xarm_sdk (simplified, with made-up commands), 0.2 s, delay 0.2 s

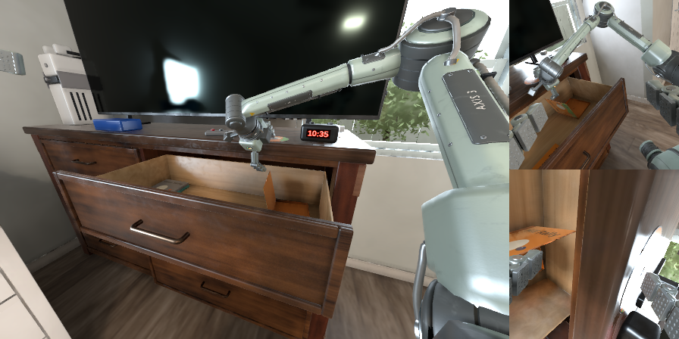R 587 -443 237, 36 -73 -58, 26 -52 82, 116. L 434 46 435, -26 -95 -20, -96 27 -3, 116. Camera 143 -55 389, 75 -56 -35, -60 -80 0
right.set_servo_cartesian([587.2, -443.3, 236.6, 125.2, 0.0, 26.5])
right.set_gripper_position(850)
left.set_servo_cartesian([434.2, 45.8, 434.9, -172.8, -78.3, -112.6])
left.set_gripper_position(850)

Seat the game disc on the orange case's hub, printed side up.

right.set_servo_cartesian([578.6, -431.2, 227.8, 125.3, 0.0, 26.5])
left.set_servo_cartesian([434.3, 46.0, 434.9, -172.8, -78.4, -112.6])
